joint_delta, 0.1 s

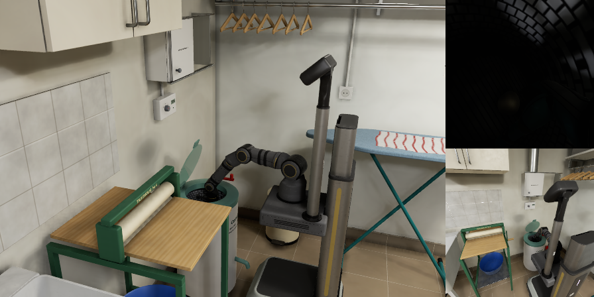R joints 12 80 1 64 -14 39 76, 514 -90 470, -19 49 -85, 14 -85 -51, 81, tips 13 -11 103, 18 89 104, 3 89 105. Torso joints 385. Camera -195 1738 1683, 31 -88 -37, -94 -34 1

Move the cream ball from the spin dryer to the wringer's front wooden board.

R499493499507502501499500t500500500i500500500m500500500 T476
